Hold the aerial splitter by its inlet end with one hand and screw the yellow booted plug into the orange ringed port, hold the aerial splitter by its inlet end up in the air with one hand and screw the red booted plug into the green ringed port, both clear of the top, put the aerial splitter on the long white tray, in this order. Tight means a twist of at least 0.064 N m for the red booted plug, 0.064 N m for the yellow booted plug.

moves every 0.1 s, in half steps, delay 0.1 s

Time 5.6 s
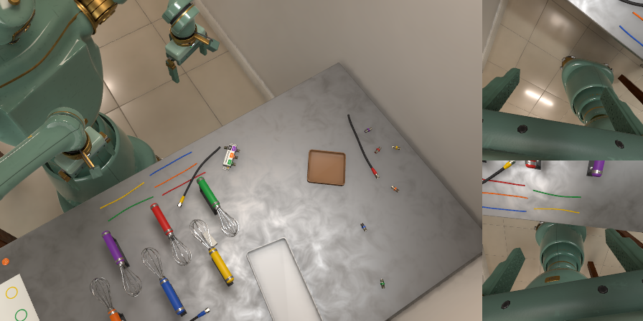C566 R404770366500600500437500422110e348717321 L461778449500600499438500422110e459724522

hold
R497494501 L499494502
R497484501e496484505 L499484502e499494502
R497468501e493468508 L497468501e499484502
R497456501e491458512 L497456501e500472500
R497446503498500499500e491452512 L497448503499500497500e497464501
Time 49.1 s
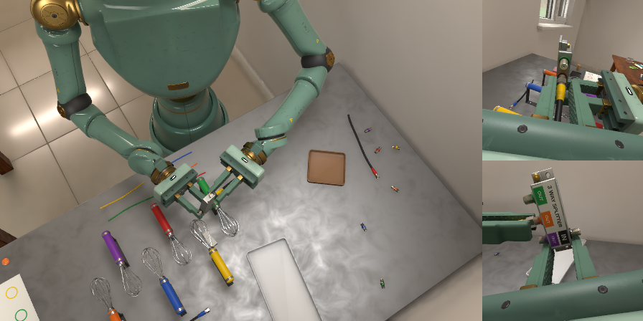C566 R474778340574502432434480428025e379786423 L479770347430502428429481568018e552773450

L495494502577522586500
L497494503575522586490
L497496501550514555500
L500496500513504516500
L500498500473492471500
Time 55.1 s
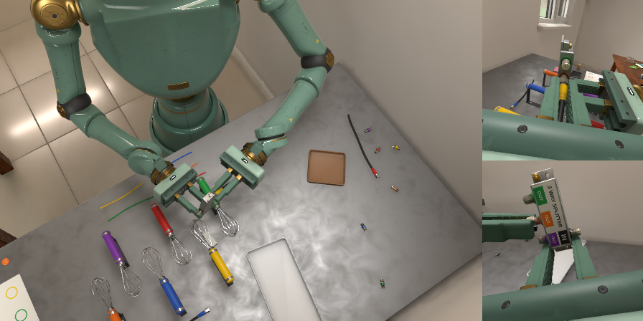C566 R474777340574501432434480428025e379786424 L479770346437502422425523562011e548777453

L500494500424480418500
L500496500433484428507
L499498502485498484500
L499504504543514546500e521486491
L499504504573522579500
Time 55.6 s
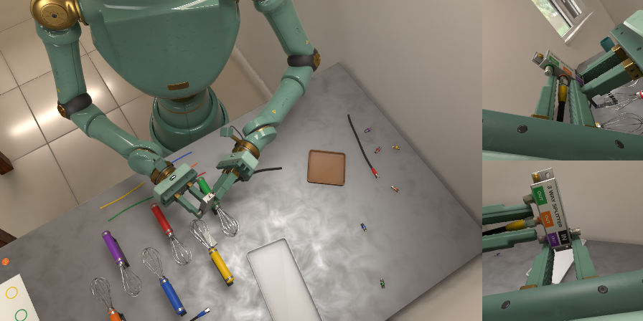C566 R474778340573502432434480428025e379786424 L480769346446495416441573534018e544780456

L496502505579524585500
L496502505579522585500e549458467
L499502504581522586500e520480480
L497498503579524585500
L495494502579524587500
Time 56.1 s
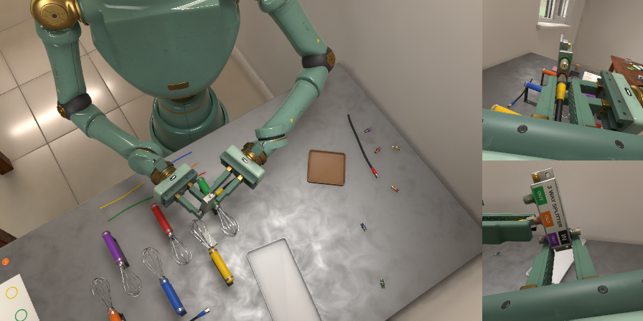C566 R474778340574502432434480428025e379785423 L479770347430502429430478568018e551774450

L495494502579522587500
L497494503572520580490
L497494501542512548500
L500496500504502506500
L500500500465490463500
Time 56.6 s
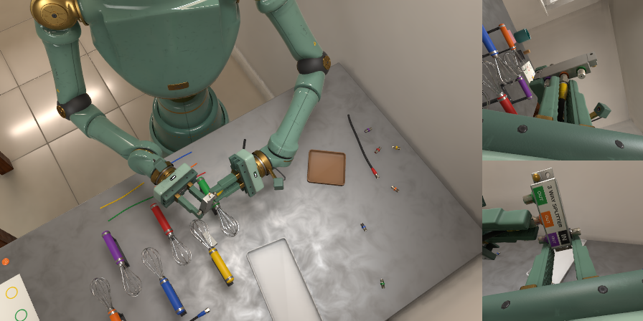C566 R474777340574502432434480428025e379785423 L479769347421492440474415545012e549775448

L501502498437482434500
L501502498425480421500
L501500498422480417500e517490506
L503498499423478416500e512496509
L501496498424480418500
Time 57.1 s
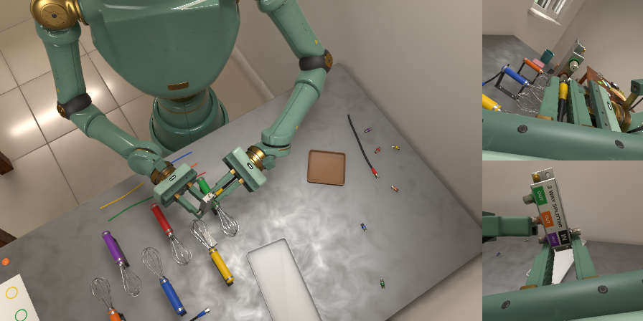C566 R474777340574501432434480428025e379785424 L479770346430502428429482568012e551774451

L501496498422480417500
L500494500423480416500
L500494500423480416500
L498494499433484428510
L499498502485498484506
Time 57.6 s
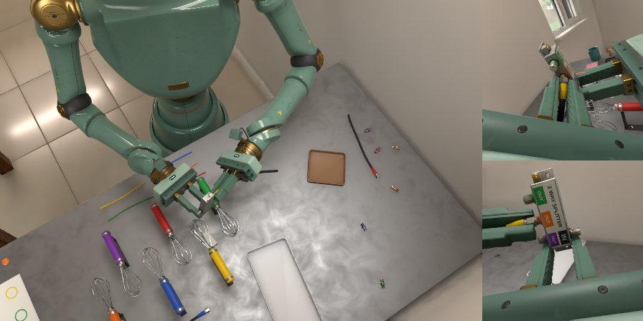C566 R474777340573501432434480428025e379786424 L480769346446495416441574534011e543780456

L499504504543512546500
L499504504573520579500e530478481
L497502503579522585500
L496502505580524588500e549458467
L497502503581524586500
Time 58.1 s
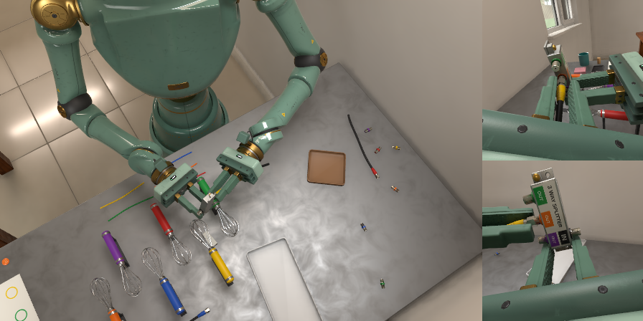C566 R474778340573502432434480428025e379786423 L479769347436501423425519563017e551774451

L497500503579522585500
L495494502579522587500
L495494502579522587500
L497494503571522580491
L499496502540512547500
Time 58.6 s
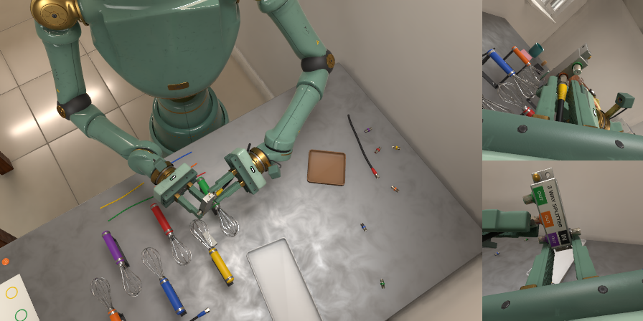C566 R474778340574502432434480428025e379786423 L479769347422495437462425553017e550774448

L499498502506502507500
L498500499466490464500
L500502500438482432500
L500502500424478418500
L503500499423480416500e523484502
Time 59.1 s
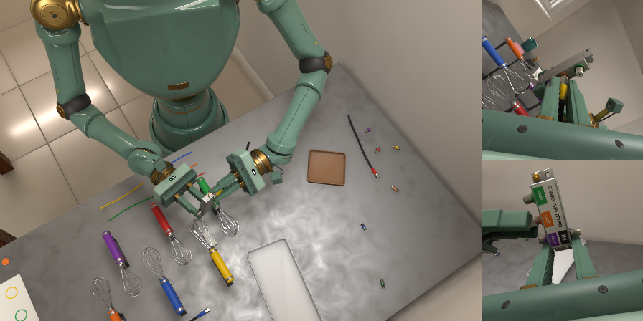C566 R474778340574501433434480427025e379786423 L479769347425499434446444563011e551774449

L503500499424480418500e513492505
L503498499424480418500
L500498500426480419500
L498496499425480416500
L500496500425480416500
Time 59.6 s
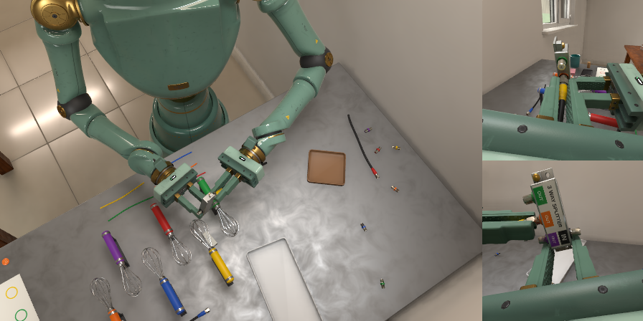C566 R474777340574501432434480428025e379786424 L480769346440500420427540555011e547778454

L501494498426482419500
L500496500451490448500
L497498501481496478500
hold
L497500503500502500500
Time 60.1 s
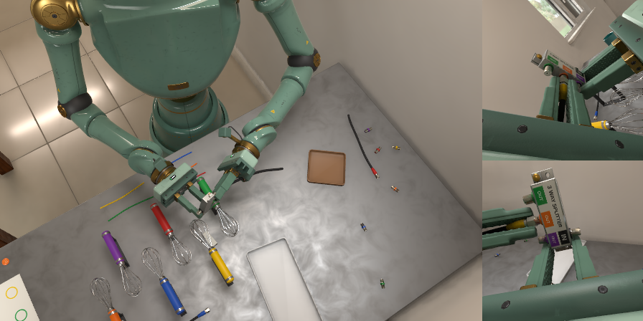C566 R474777340573501432434481428025e379786424 L480769346449492415453586520011e542781457

hold
L497500501
L497500501505504504507
L497500503529510532500
L499502504559518565500e524484488
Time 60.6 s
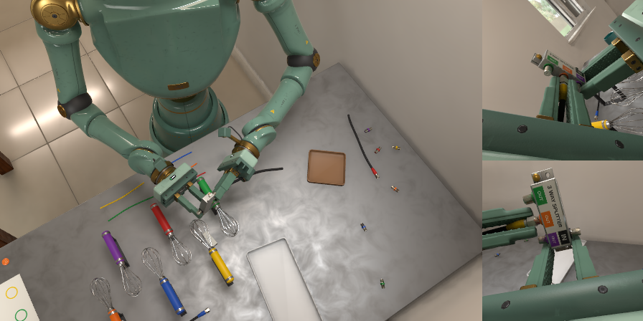C566 R474777340573501432434480428025e379786424 L480769346448492415451584523018e544780456

L499504504576522582500
L497502503579524585500
L497502503576522582500
L499500504573520579500e530472477
L497498503575520579500
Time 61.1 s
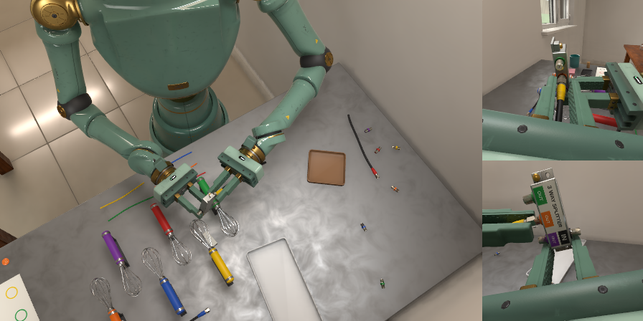C566 R474778340574502432434480428025e379786423 L479770346434502425425503566018e553772450

L494496504575522584500
L495494502577522586500
L497496503577522586490
L499496502553516558500
L497496501516506519500
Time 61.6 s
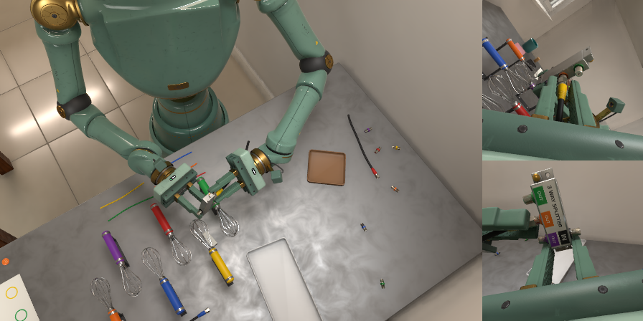C566 R474778340574502432434480428025e379786423 L479769347421493439470417548011e549775448

L498498499477494475500
L500502500445484441500
L501502498425480421500
L501502498421478415500e519488507
L501500498423480416500e515490506
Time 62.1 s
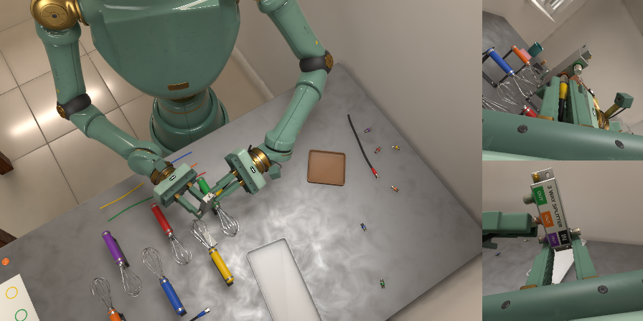C566 R474778340574501432434480428025e379786423 L479770347427500432439457566011e552773449

L503498499424480418500e489514517
L501498498422480417500
L500496500423480416500
L498494499425480416500
L500494500426482419510
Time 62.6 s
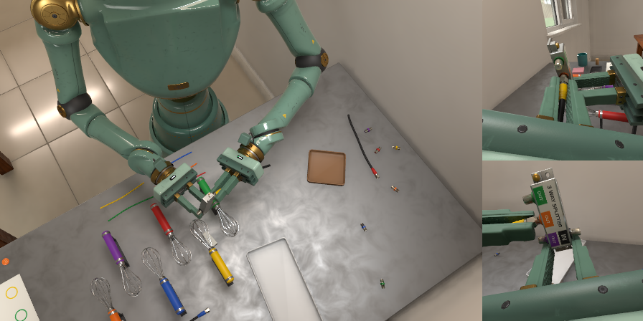C566 R474777340574501432434480428025e379786424 L480769346442499418431554548011e544780456

L499496502466494464507
L499500504527510529500
L499504504567520572500e530478481
L497504503579522585500
L497502503579522585500
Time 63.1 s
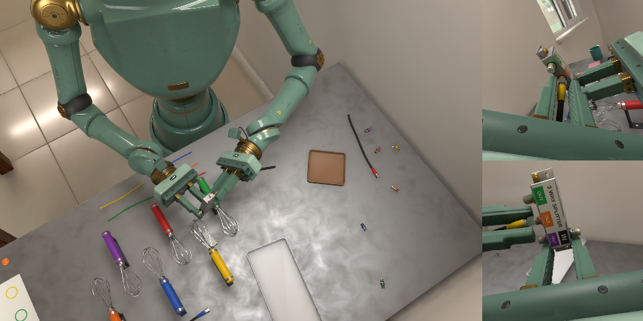C566 R474778340573502432434480428025e379786423 L480769346440499420428546553018e548777454

L497500503578522583500e533468474
L497498503577522584500
L494496504575522584500
L495494502575522584500
L497494501577522584490
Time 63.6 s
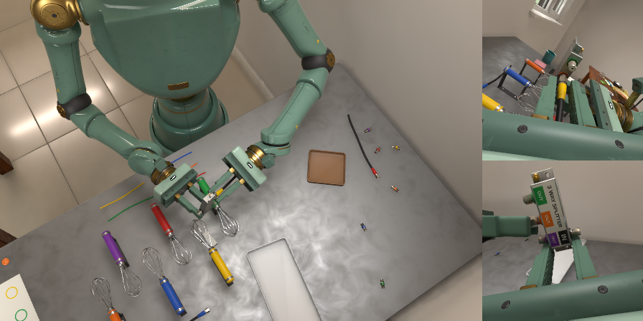C566 R474778340574502432434480428025e379785423 L479770347425499434444447564018e550774449

L499496502556516561500
L499496502521506525500
L497498501479494482500
L498502499446486444500
L500502500429480422500
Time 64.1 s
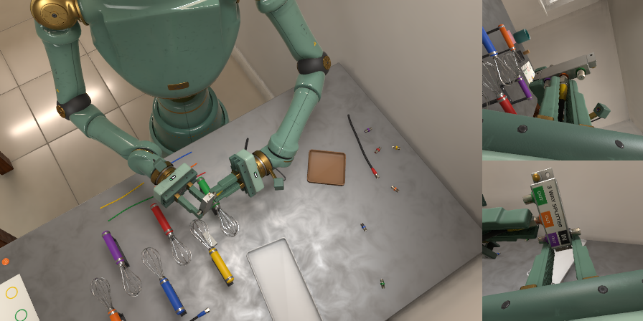C566 R474777340574501433434480427025e378785423 L479769347422494438464424553011e549775449

L503502499423478416500
L503502499423480416500
L501500498423480416500
L501498498423480416500
L500496500423480416500
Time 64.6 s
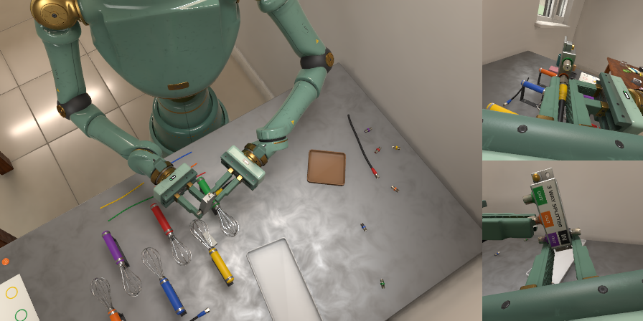C566 R474778340574501432434480428025e379786424 L479770346435502424425515564011e549776453

L500496500422480417500
L500496500423480416500
L500496500443486436500
L500498500473494469500
hold
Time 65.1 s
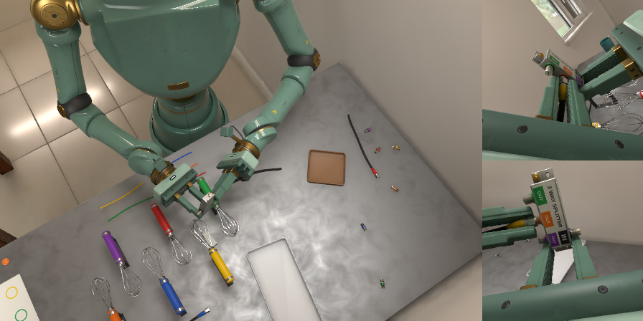C566 R474777340573501432434480428025e379786424 L480769346448492415452585522012e543781457

L498500499498500499500
hold
hold
L499498502497500497500
L499498502487498484500
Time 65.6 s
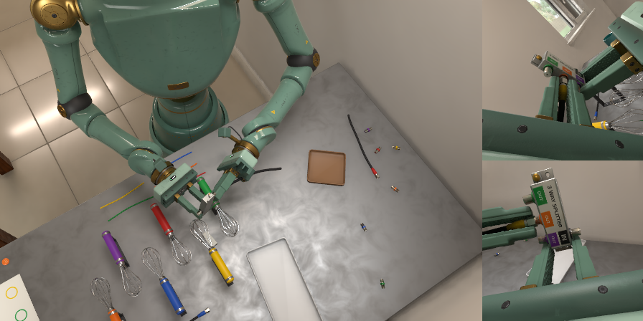C566 R474778340573501432434480428025e379786424 L480769346448491415453586520012e542781457

L500498500477494475500
L498498499482496480500
L498498499493498491500
hold
hold
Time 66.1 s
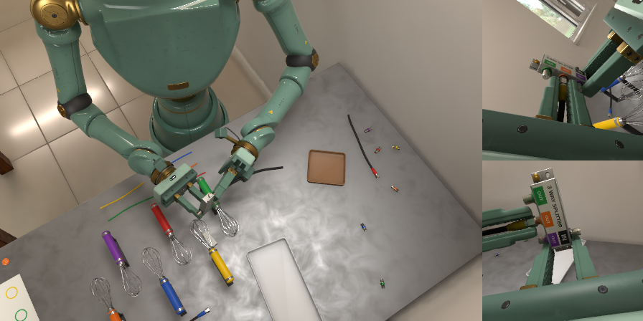C566 R474777340573501432434480428025e379786424 L480769346449488414464593509012e541781457

L500498500491498490500
L500498500484496481500
L500498500487498484500
hold
L500500500498500499500
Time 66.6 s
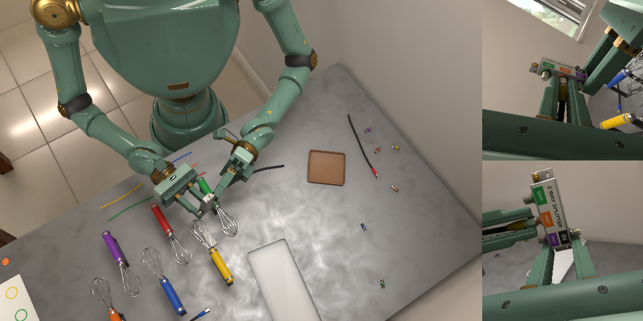C566 R474777340573501432433480428025e379786424 L480768346450486415472596501012e542781457

hold
hold
L500498500500500500510
L500498500500500500505
L499498502501500503500
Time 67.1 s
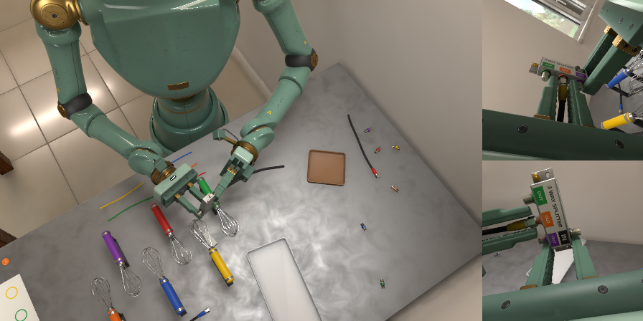C566 R474777340573502432434480428025e379785424 L480769346450486414472596500020e541782457

L499498502512502513500
L500500504527504525503
L502500507543506540500
L503498510553506552507e477514515
L505494510563504555500e459520512
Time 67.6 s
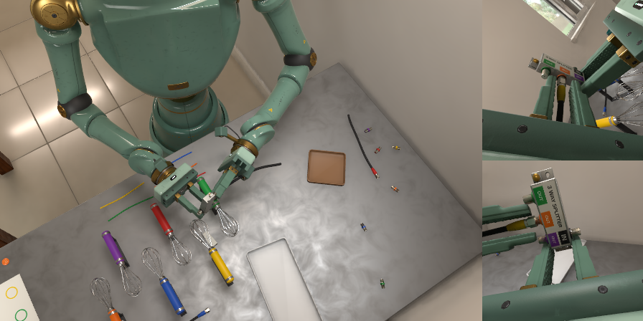C566 R474777340574501432434480428025e379785423 L480769347449495414453585523026e539783459

L507488511570500554519e452520503
L508482512577496546500e455512479
L512468509578492536500
L516452504580490521500
L521444501580490509500
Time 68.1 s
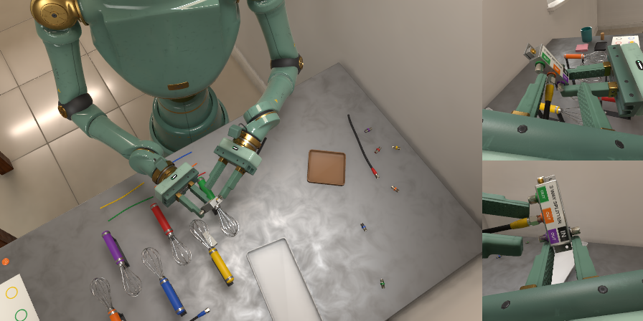C566 R474777340574501432434480428025e379786423 L481765350446530422427529562044e531784449

L558448498572486501500
L603464498558482500500
L630474500547478500500e592422466
L639482501540478500500e586428487
L633504509538476501500e577442512
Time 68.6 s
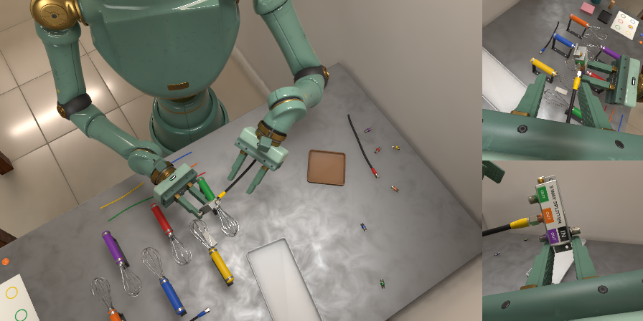C566 R474778340574502432434480428025e379786423 L502755350453567442418493557044e552764432

L624530523536474501500e567460533
L616556539535472498500e556478551
L606574548533472497500e544490559
L603582551531470497500e538494563
L601582550531470497500e531492559
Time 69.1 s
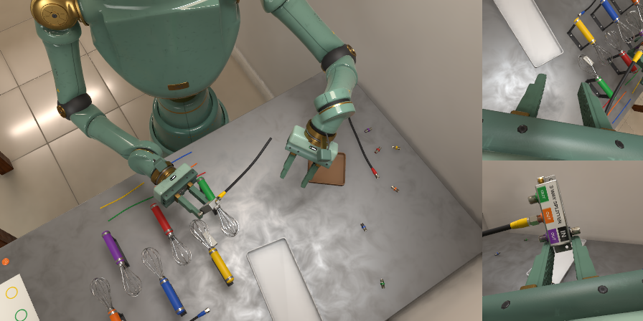C566 R474778340574502432434480428025e379786423 L533768358466583455407478531044e565759445

L599582550531472497500e526490550
L600582552532472495500e522490544
L598580552530470494500e516494538
L600578552527468491500e513496535
L601580550526468488500e508498529
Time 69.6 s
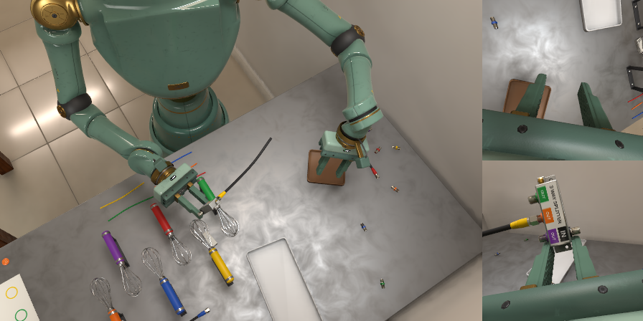C566 R474778340574502432434480428025e379786423 L559790371478594472403477499044e570757457

L601580550524468488500e505500521
L601580550524466488500e501502513
L600578552524466488500e498504506
L591572547522470487500
L577562539519474488500
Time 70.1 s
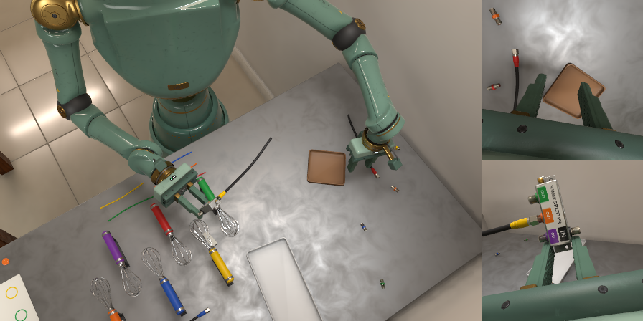C566 R474777340574502432434480428025e379786423 L585811384493599490406490467044e571757460

L563550532514480490500
L547536524511484493500
L527520514507492494500
L509506503
hold
